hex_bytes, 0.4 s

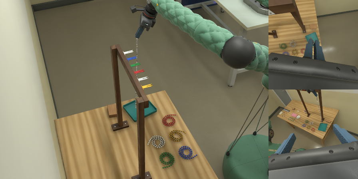R 310 723 1790, -41 54 -73, -86 4 51, 110. L -9 927 1353, -42 91 2, 6 1 100, 6. Camera 1532, -2 69 72, 100 3 0

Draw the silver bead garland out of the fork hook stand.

80980080C8018007FF0008749578967F8805807FFF
